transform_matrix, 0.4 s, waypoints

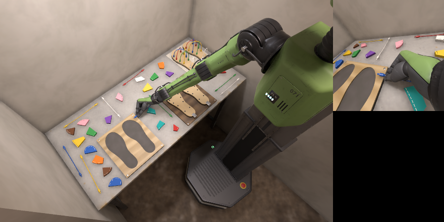R 396 -487 17, 67 31 -68, 27 -95 -16, 0, tips 15 40 126, 16 53 126, 7 43 66, -10 41 58. Base. Camera 582 95 1105, -27 -41 -87, -84 54 1
matrix: 0.692 0.272 0.669 0.396 0.075 -0.949 0.307 -0.487 0.718 -0.162 -0.677 0.017; gripper: 0.000; thumb: 0.015 0.040 0.126; index: 0.016 0.053 0.126; middle: 0.007 0.043 0.066; ring: -0.010 0.041 0.058
base: 0.000 0.000 0.000

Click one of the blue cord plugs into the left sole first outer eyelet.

matrix: 0.690 0.275 0.670 0.396 0.077 -0.948 0.310 -0.487 0.720 -0.163 -0.675 0.017; gripper: 0.001; thumb: 0.016 0.055 0.121; index: 0.019 0.037 0.121; middle: 0.007 0.044 0.064; ring: -0.010 0.042 0.056
